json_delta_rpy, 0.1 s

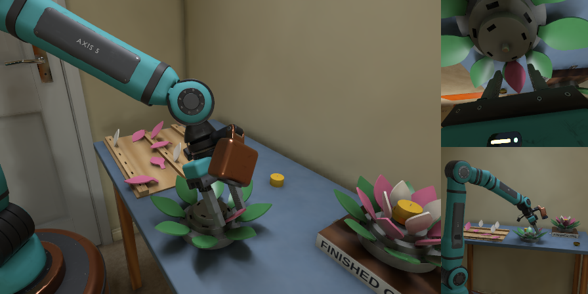R 477 -479 70, 8 -48 -87, 98 18 -1, 54. Camera 204 -792 406, 56 71 -42, 79 -61 2

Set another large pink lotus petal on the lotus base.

{"arm": {"position": {"x": -0.2, "y": 3.6, "z": 12.5}}}
